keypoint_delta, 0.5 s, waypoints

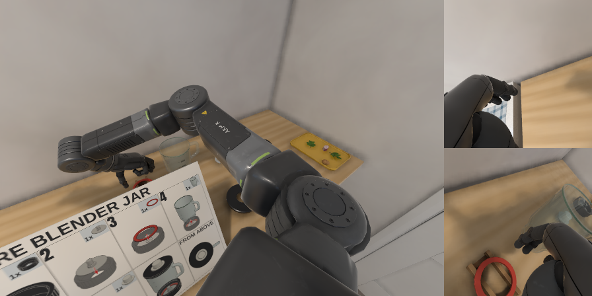R -300 478 391, 0 100 0, 60 0 80, 79, tips 15 0 124, 24 94 126, 7 94 126, -10 40 66, -22 39 60. L -514 303 173, 0 100 0, 81 0 -59, 96, tips 15 12 123, 21 -106 124, 4 -106 125, -13 -107 122, -28 -104 102. Base. Head -54 41. Camera 553, 1 66 76, 100 -1 0

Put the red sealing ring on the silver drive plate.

R502555500489500488505501510t500493500i500505500m500507500r500500500l500500500 L500500500500500500500500500 B500500500
